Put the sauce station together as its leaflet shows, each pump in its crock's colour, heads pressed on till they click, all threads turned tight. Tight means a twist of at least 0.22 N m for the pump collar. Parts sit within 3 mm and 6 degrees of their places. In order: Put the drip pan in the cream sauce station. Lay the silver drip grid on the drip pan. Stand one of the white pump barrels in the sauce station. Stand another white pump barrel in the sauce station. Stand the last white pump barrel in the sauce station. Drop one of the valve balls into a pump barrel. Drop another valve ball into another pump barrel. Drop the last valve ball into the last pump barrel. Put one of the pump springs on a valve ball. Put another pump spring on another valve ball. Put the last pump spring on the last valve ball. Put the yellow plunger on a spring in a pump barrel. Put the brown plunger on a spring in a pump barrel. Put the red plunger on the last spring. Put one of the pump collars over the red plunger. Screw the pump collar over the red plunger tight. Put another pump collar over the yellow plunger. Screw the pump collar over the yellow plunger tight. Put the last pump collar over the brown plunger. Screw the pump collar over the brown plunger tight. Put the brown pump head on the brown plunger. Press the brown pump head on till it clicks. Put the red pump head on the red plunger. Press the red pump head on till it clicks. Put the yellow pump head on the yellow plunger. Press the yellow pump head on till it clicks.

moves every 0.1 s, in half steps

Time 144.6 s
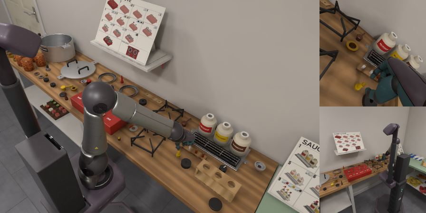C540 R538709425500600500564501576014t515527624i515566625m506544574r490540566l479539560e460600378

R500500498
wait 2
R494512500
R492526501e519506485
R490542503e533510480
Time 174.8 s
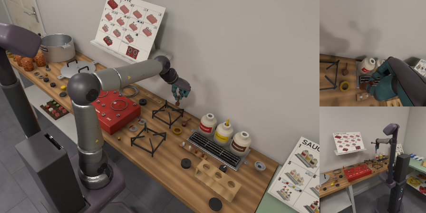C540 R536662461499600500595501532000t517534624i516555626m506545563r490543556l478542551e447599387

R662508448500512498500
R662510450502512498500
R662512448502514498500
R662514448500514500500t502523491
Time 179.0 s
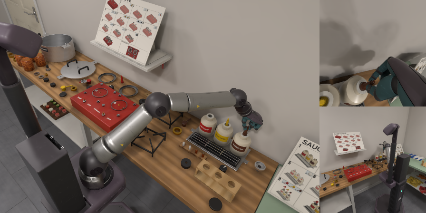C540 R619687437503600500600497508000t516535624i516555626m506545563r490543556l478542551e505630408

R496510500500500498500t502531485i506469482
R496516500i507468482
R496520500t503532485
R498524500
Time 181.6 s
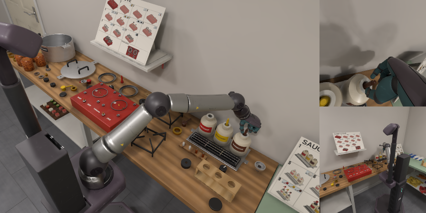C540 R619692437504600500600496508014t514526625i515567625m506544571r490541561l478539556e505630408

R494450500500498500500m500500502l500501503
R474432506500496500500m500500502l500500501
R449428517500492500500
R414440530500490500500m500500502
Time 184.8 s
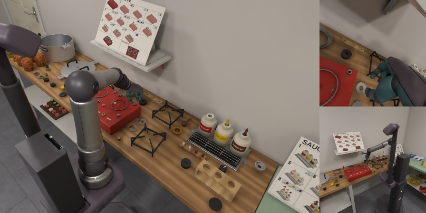C540 R475690488500600500581500559014t515527625i515567626m507544574r490540566l478539559e444599391

hold
R500498498500500500500
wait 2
B500501500
R502498496 B500509500
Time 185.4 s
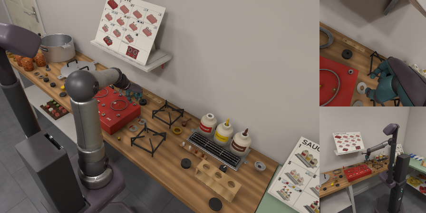C540 R474690489500600500580500559014t515527625i515567626m507544574r490540566l478539559e444599391

B500525500
R498500500 B500541500
B500550500
B501549500
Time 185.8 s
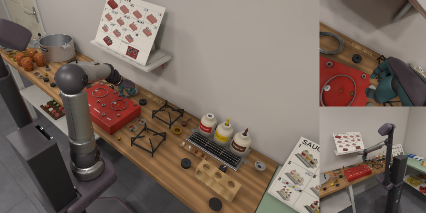C540 R461690500500600500580500560014t515527625i515567626m507544574r490540566l478539559e433599400

B501539499
B500523499
hold
hold
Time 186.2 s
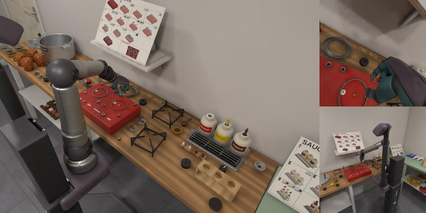C540 R455690505500600500581500559014t515527625i515567626m507544574r490540566l478539559e424599407

hold
hold
hold
hold
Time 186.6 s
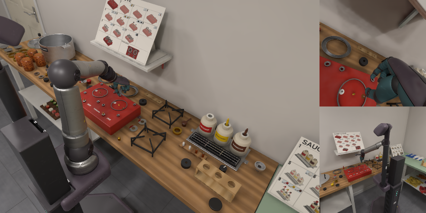C540 R455690505500600500581500559014t515527625i515567626m507544574r490540566l478539559e425599407

hold
hold
R497496518502498498500
R493496542504496496500
R487500575507494492500
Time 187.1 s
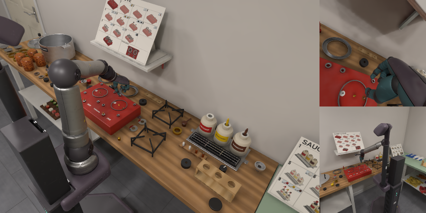C540 R455690506500600500580500560014t515527625i515567626m507544574r490540566l478539559e425599409

R485510601507492490500
R480516619509490489500
R480522627511488487500
R479526631511488487500
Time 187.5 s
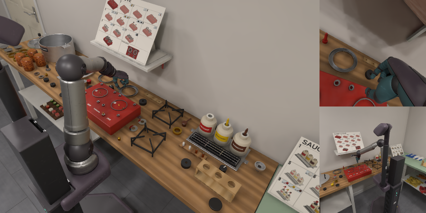C540 R452692522505600504577494563014t515527625i515567626m507544574r490540566l478539559e426602423

R480528629513488487500
R480530629513490489500
R480530629513490489500
R480532629513490489500
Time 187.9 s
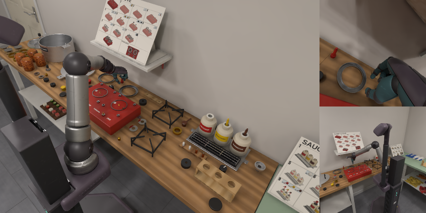C540 R449697546512599511572484567014t515527625i515567626m507544574r490540566l478539559e425609440

R480532629513488487500
R480534627513488487500
R480534627513488489500
R480536625513488489500
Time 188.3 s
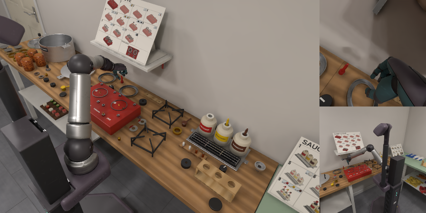C540 R446702567518597518567475570014t515527625i515567626m507544574r490540566l478539559e422620456

R482536619513490489500
R483534599513490491500
R489528575511492493500
R493518546
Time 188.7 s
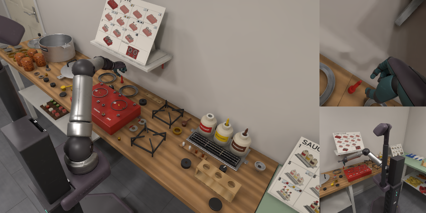C540 R443708583521595523562468572014t515527625i515567626m507544574r490540566l478539559e420633468

hold
hold
hold
hold
hold
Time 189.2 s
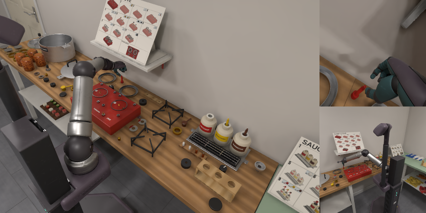C540 R443709587522594526560466572014t515527625i515567626m507544574r490540566l478539559e419636470

hold
R502498496
R504498494
hold
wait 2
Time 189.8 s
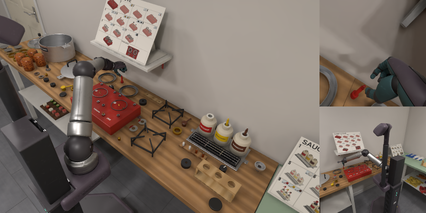C540 R443709587522594526560466572014t515527625i515567626m507544574r490540566l478539559e419635469

hold
R498506500494500506500
R498514504485500513500
R498526506477500521500
R502534506470500526500
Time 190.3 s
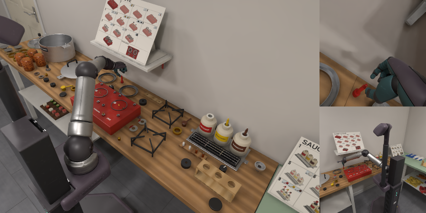C540 R443712587517596520562473574014t515527625i515567626m507544574r490540566l478539559e423638471

R502534504470500528500
R502532502470500526500t500506500i500495500
R502524500477500521500
R502518498483498515500i500494500
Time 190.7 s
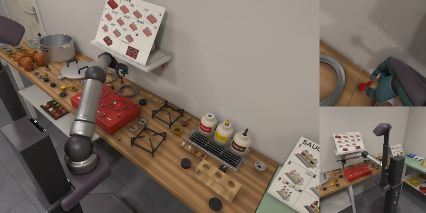C540 R442717588504600504564494576008t515531625i515564626m507544575r490540566l478539559e430646476

Rt500505500i500494500
R502504496496500504500t500505500i500494500
Rt501505500i501494500
Rt500501499i500498499
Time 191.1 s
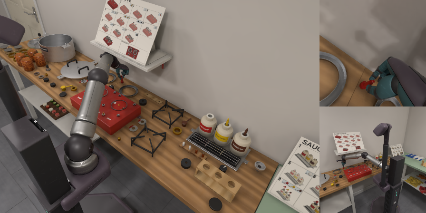C540 R442719588500600500564500577002t515535625i516559626m507544575r490540566l478539559e432649477

Rt501510496i502490496m500500498r500500499l500501499
Rt502519493i503481492m500500497r500500497l501500497
Rt503525490i505477490
R500496498i504477490m500500497r500500497l501501497
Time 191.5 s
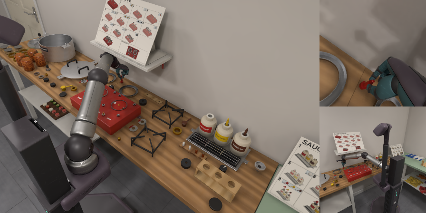C540 R442719588500600500564500577000t515536624i516557625m507544572r490540564l479539558e432649477

Rt502516494i503484494m500500497r500500497l501501497
Rt502510497i502490497m500500497
Rm500500497r500500497l500500498
R498494496504500498500t502509497m500500497r500501497l500500498
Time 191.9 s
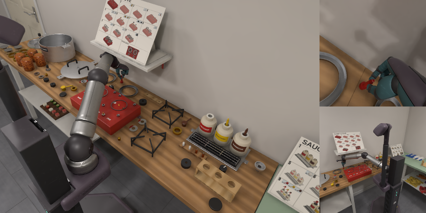C540 R442719588500600500564500577000t514536624i516557626m507544569r490540561l479540554e432649477

R498488496508500495500i501489496m500500497l500500498
R495478492517500487500
R491470487523500481500m500500497r500501498l500501498
R487464481528500476500e456438467
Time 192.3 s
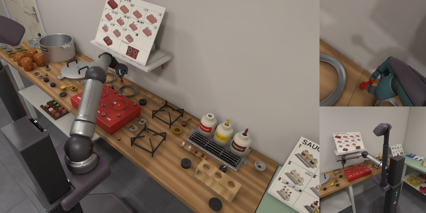C540 R442716588505600507564491576000t514536624i516557625m507544566r490541558l479540552e429644475

R484460475532500474500e444438464
R482462473530500476500t503511497m500501498r499501499l500501499
R482466473525500480500
R487476481517500485500
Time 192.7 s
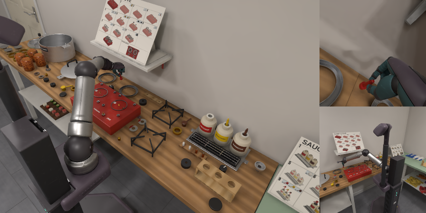C540 R440711585518596523562471573000t515536624i516557625m507545563r490542556l478542551e421635469

hold
hold
R500498496
hold
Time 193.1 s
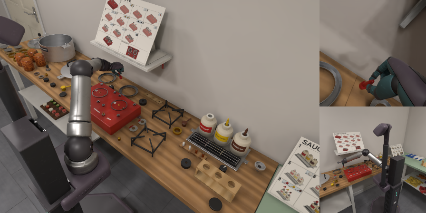C540 R439709584522594526560466572000t515536624i516557625m507545563r490542556l478542551e417633467

hold
R513484481
R531472460498498502500
R553462429498496504500
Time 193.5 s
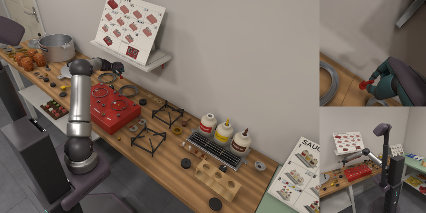C540 R441707581522594526560466572000t515536624i516557625m507545563r490542556l478542551e418631466

R566460404496496504500
R574462385496496504500
R572464376494494504500
R573468370494494506500
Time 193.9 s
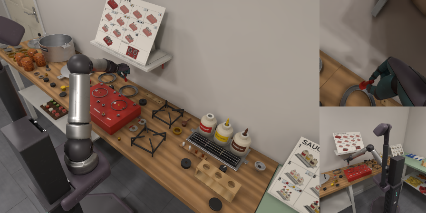C540 R451702566519595525559469574000t515536624i516557625m507545563r490542556l478542551e422618453

R571470370494494506500t502512496i502489496r500501499
R569472368494496506500t502515495i502487495
R569472368494496504500t502512496i502489496
R569474366494496504500t502511497i502490497
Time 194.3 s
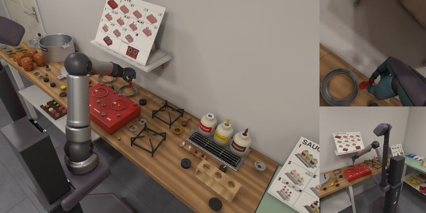C540 R464697544516596522557473577000t515536624i516557625m507545563r490543556l478542550e426608438

R569476366494494504500
R569476368494494506500
R569476368494494506500t502511496i501488495
R568476374494496504500t502510497i501489496
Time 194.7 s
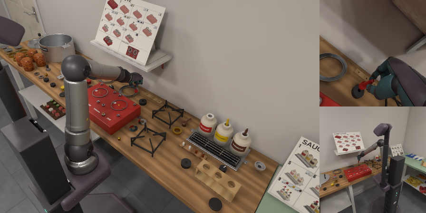C540 R475693523513597519556477580000t515536624i516557625m507545563r490543556l478542550e430602421

R568478378494496504500
R564480386494496504500i502490497
R563482394494494504500
R563484400e490492443
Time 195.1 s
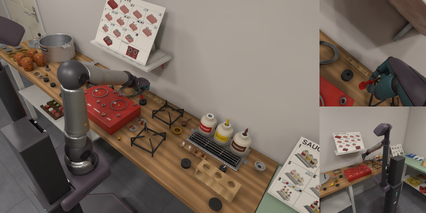C540 R485691506510598516554481582000t515536624i516557626m507545563r490543556l478542550e432600407

R567484402496496502500i501490496
R569482400496496502500
R575482397494494504500
R583480393494494504500
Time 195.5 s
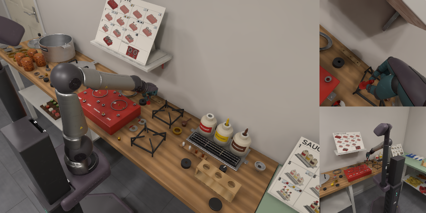C540 R496688490508599513553484583000t515536624i516557625m507545563r490543556l478542550e429599401

R591478392494492504500
R599478392496494504500
R607480397496494504500
R613482403496494504500
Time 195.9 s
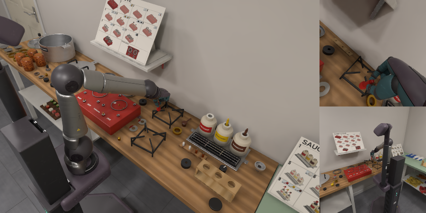C540 R509685476506599511551487585000t515536624i516557625m507545563r490543556l478542550e430599399

R620484412494494504500
R625484422494494502500
R633486435494494502500
R638488447494494502500t502511496
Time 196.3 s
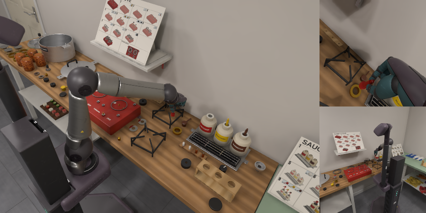C540 R528683463504600509548491587000t515536624i516557625m507545563r490543556l478542550e442601399

R643490461494496504500t502514495i502487495
R644492477492496503500t502516494i503485494
R645496495492496503500t502518493i503482493
R643498513494496502500t503520492i504480491
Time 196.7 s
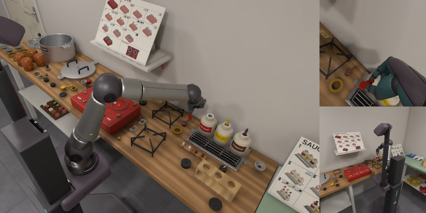C540 R551682459502600505546495589000t515537624i516557625m507545563r490543556l478542550e462608400

R640502529494496502500t503522491i504478490
R635502543494494502500t503522491
R615506548
R591508546496496500500
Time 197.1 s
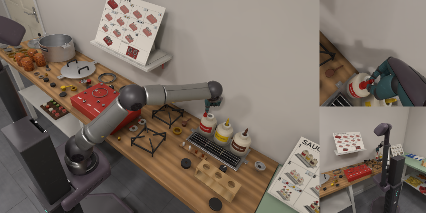C540 R575683465499600501543499590000t515537624i516557625m507545563r490543556l478542550e482622407

R558506534
Rt503521491
Rt502514495i503485494
Rt501509497i501490496
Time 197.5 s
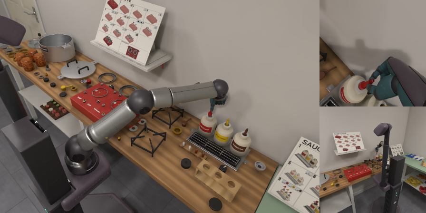C540 R580683469500600500542500591000t515537624i517557625m507545563r490543556l478542550e489630411

hold
hold
Ri502490497
R498498500
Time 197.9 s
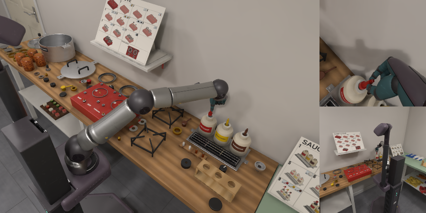C540 R580683469500600500542500591000t515536624i516557625m507545563r490543556l478542550e489630412

R496498502
hold
hold
R496498500
hold
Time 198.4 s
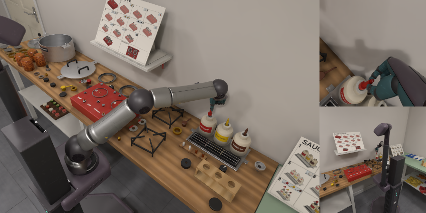C540 R580683469500600500542500591000t515536624i517557626m507545563r490543556l478542550e489630412

hold
R498500498
R500502496504500496500
R502504494506500494500
R502506494506500494500
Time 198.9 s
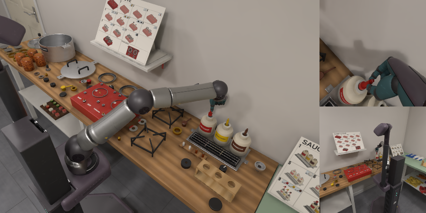C540 R581684469501600502542498591000t515536624i517557626m507545563r490543556l478542550e489629411

R502508496
R500508500
R498508500502500500500
R498508500
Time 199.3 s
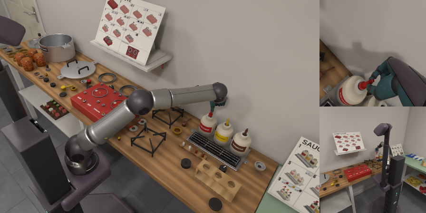C540 R581686469503600504542496591000t515536624i517557626m507545563r490543556l478542550e489629410

R498508500
hold
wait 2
R496506498t503513496i502486495
R496510498500500498500t503514495i502485494
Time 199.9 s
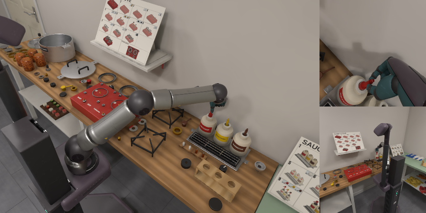C540 R581686469503600504542495591000t515536624i517557625m507545563r490543556l478542550e489629409

R496516498t503516494i502484493
R498520498t503519493i503481492
R498524498t503522491i504478490
R498526498t504525489i505475488
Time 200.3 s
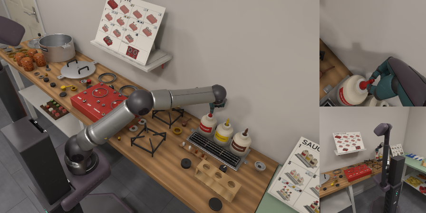C540 R581688469504600504542494591000t515537624i516556625m507545563r490543556l478542550e489629409

R496528498t504528488i505472486
R498530498500500502500t505530486i506469483
R498530498
R498528498
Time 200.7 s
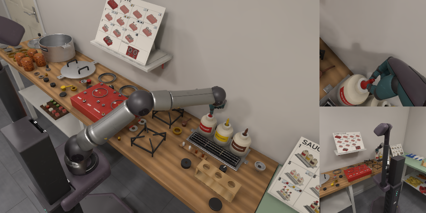C540 R581690469504600505542494590000t515538623i516556625m507545563r490543556l478542550e489629409

hold
hold
R496516500
hold
